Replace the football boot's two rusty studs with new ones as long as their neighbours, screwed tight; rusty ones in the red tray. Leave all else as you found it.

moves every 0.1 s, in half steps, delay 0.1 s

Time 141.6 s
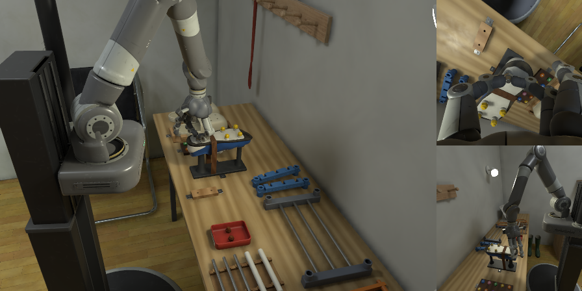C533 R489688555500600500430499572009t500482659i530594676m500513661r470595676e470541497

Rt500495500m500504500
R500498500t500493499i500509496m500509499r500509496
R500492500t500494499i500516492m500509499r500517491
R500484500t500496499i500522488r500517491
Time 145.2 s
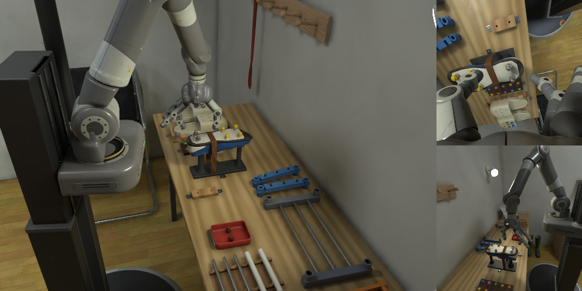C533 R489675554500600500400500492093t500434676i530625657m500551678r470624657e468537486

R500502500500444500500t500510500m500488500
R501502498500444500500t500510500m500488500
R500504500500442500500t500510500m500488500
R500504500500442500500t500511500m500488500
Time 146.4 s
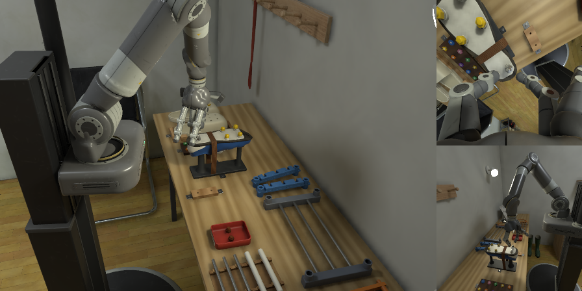C533 R489678554500600500467500406033t500468676i530625657m500524678r470624657e485547477

R497506501t500504499i500499501m500495498r500500501e516514495
R498504499t500511498i500495504m500488496r500494505
Rt500501500i500501499m500501500r500499500
R500502500t500504499i500497502m500496499r500499501
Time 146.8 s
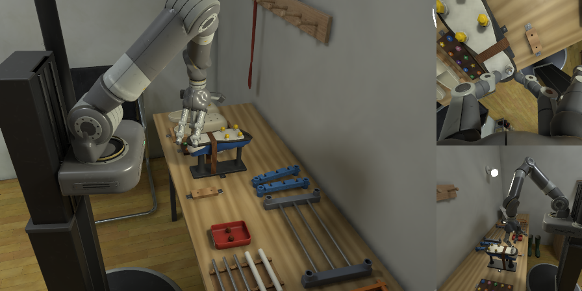C533 R489680554500600500471500404022t500473675i530623658m500518676r470623658e490551475

Rt500498501i500503497m500510503r500507494
Rm500507502
Rr500504496
hold
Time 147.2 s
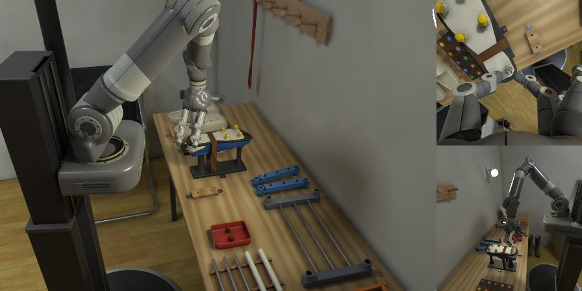C533 R489680554500600500471500404024t500474675i530623658m500521677r470623658e490551475

hold
R500508500
R500516500
R500522500
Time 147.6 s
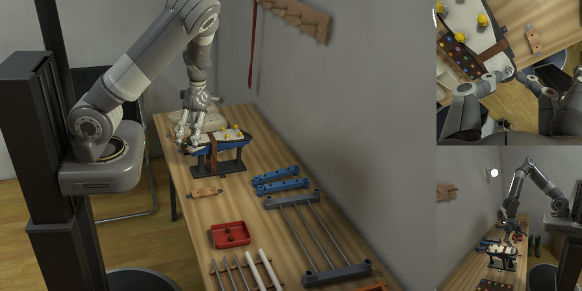C533 R489680554500600500471500404027t500474675i530624657m500524678r470624657e490552476

R500526500
R500520500
R501514498t500503500m500496500
R498508499t500504500
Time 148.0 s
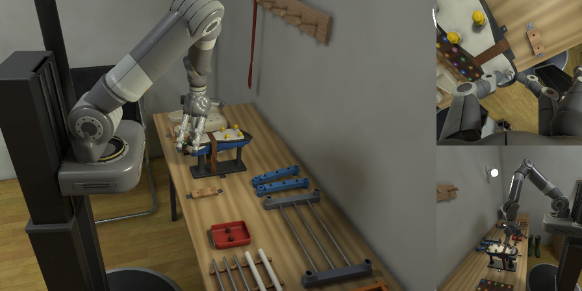C533 R489686554500600500471500404027t500474675i530624657m500524678r470624657e493554478

R498504499m500495500
Rt500504500m500495500
Rt500504500m500496500
Rt500504500m500495500
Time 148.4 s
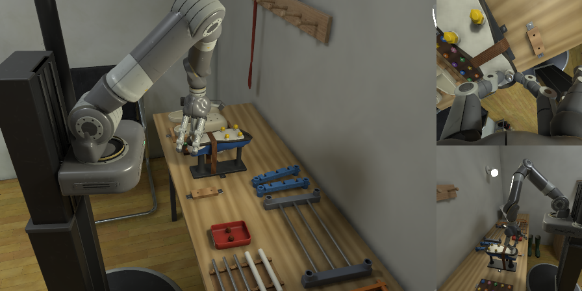C533 R489687554500600500471500404019t500478675i530624657m500519678r470624657e493554478

Rt500504500m500495500
Rt500504498i500499501m500492497r500499501
Rt500514494i500497503m500477489r500494505
R500500500500506500500t500524488i500494505m500463479r500493506
R500500500500542500500t500526487i500492506m500461477r500492506
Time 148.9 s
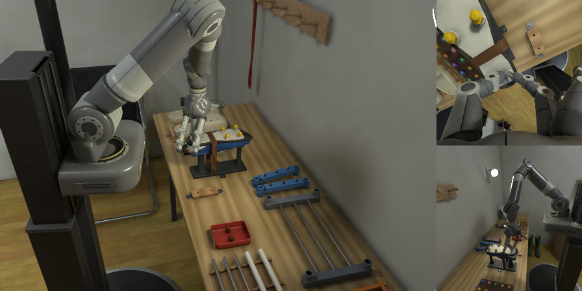C533 R489687554500600500469500405011t500481675i530622659m500515677r470620660e493554478

R500498500500580500500t500526487i500492506m500461477r500492506e472476520
R500498500500596500500i500492506r500492506e459466528
R500498500500600500500i500492505r500492505
R500498500500602500500i500492505r500492505
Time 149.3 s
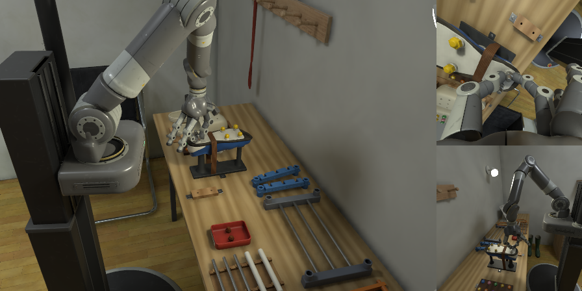C533 R489687554500600500421500438010t500481675i530614665m500514677r470613666e488550482

R501498498501602498500i500492505r500492505
R501498498501604498500i500493504r500492505
R501498498500602500500i500493504r500492505
R503498499500602500500i500493504r500491504
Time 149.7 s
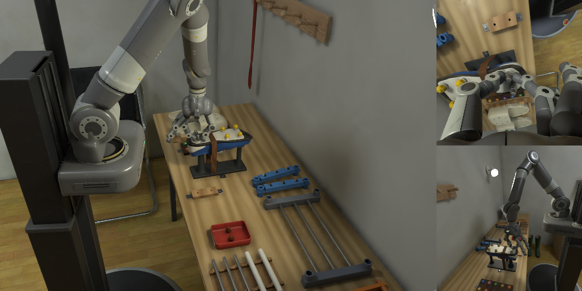C533 R489687554500600500401500513010t500481675i530604671m500515677r470603672e481546487

R501498498500606500500
R501498498500582500500t500525488i500494503r500495502
R501498498500538500500i500495503
Rt500513495i500498501m500479491r500500501
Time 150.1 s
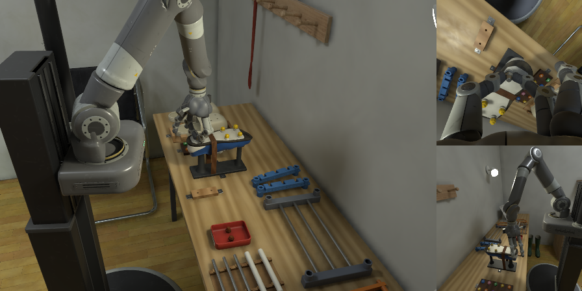C533 R489687555500600501430499572010t500482675i530598674m500515677r470595676e476543491

R501498498498496499500t500499500i500503499m500499500r500501499
R501498498498494499500t500498500m500501500r500501499
Rt500497500m500502500
R501498498500474500500t500497499i500501499m500503499
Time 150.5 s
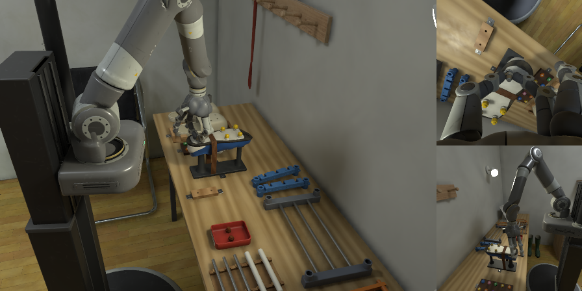C533 R489687554500600500430500571015t500480675i530599674m500517678r470595675e476543491

R501498498500432500500t500495500i500507496m500506499r500509496
R501500498500404500500t500496501i500516490m500506500r500515492
R498500499500396500500i500516490r500521487
R499500502500396500500t500498501i500515490r500519487
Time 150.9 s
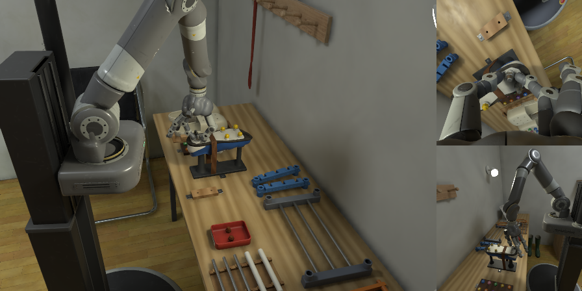C533 R489687554500600500403500524024t500476675i530609669m500523678r470606670e479544488

R500500500500396500500i500511492r500514490
R500500500500396500500i500509493
R500500500500398500500r500504496
R500500500500400500500r500502498
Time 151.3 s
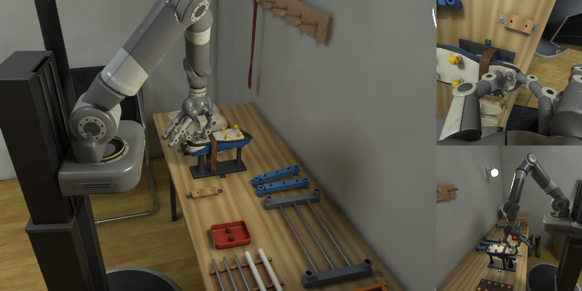C533 R489686554500600500416500446027t500475676i530623659m500524678r470623659e485548484

R500502500500402500500e539530471
R500500500500416500500t500504500i500501499m500495500r500502499e550544464
R501500498500452500500
R500502500500482500500t500505500
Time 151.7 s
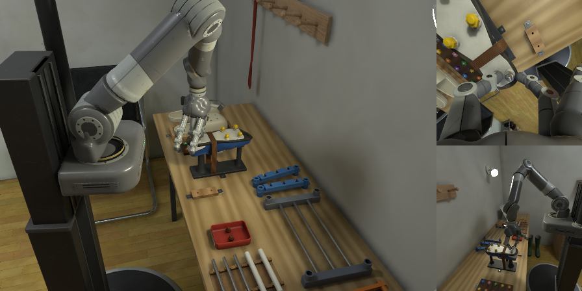C533 R489687554500600500468500405024t500476676i530624657m500522678r470625656e493555478

Rt500505500m500495500
Rt500504500m500495500
Rt500504500m500495500
Rt500502499m500496498
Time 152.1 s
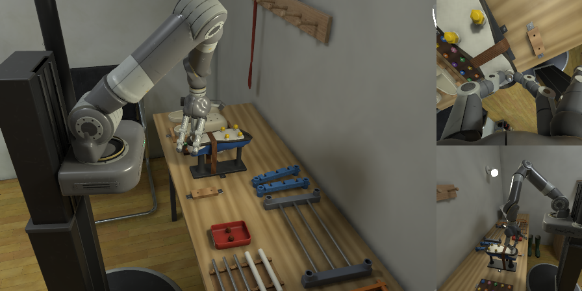C533 R489687554500600500472500404015t500480676i530625657m500518678r470625657e494556478

Rt500513495i500495504m500481491r500497503
R501500498500516500500t500522489i500493506m500467482r500493506
R500500500500554500500t500527486i500493506m500461477r500491508e483484511
R500500500500586500500t500526487i500492506m500462478r500492507e469472521
R499498497500600500500t500526487i500492506m500462478r500492506e450458536
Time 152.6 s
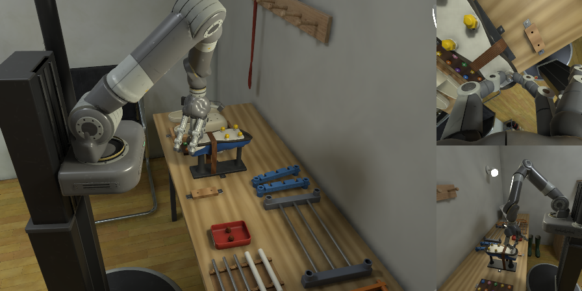C533 R489687554500600500454500411010t500482675i530619662m500515677r470620662e493554479

R501498498500602500500i500492506r500492506
R501498498500602500500i500492505r500494504
R501498498500602500500i500492505
R501498498500604500500i500492505r500499500
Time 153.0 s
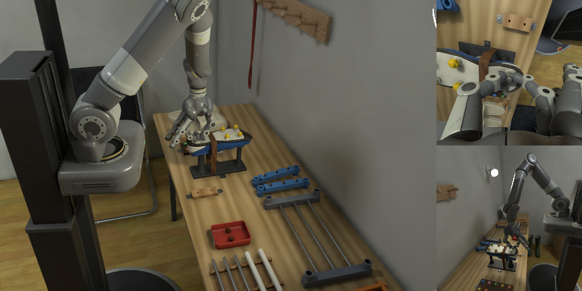C533 R489687554500600500405500470010t500482675i530610668m500515677r470609670e484547485

R501498498500606500500i500492505
R501498498500606500500i500492504
R501498498498602499500
R500498500498566499500
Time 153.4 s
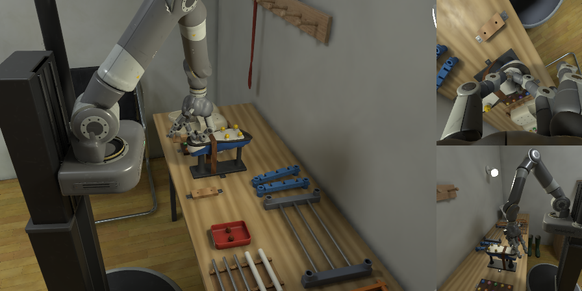C533 R489687554499600501413499549010t500482675i530601674m500516677r470602674e478544490

Rt500521491i500498501m500468484r500506497
Rt500508497i500501500m500487495r500502499
R501498498501496498500t500499500m500501500r500499500
R501498498501496498500t500498500m500502500r500497502
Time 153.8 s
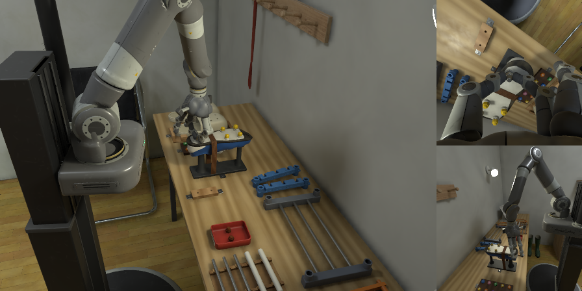C533 R489687554500600500431500572011t500482675i530597675m500516677r470605672e476543492

R501498498500492500500t500497500m500502500
R498498499500458500500t500496500m500503500r500497502
R498498499500418500500t500495500i500512493m500505500r500510494
R500500500500400500500i500516490r500514491
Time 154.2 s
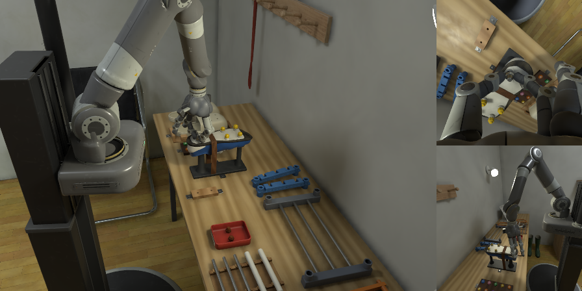C533 R489687554500600500421500561017t500479675i530599675m500519678r470602674e476543491

R500500500500396500500t500497500i500516490r500519486
R500500500500394500500t500498500i500514490
R500500500500394500500i500511491r500509492
R500500500500396500500i500508493r500506495
